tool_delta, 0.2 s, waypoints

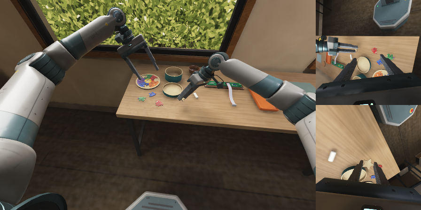R 141 508 519, -46 89 5, -73 -34 -59, 41. L -51 373 561, 48 85 -22, -88 45 -17, 91. Camera 571, 0 74 67, 100 0 0

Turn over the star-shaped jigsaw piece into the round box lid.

R484512475471474500490 L505473534535515484487
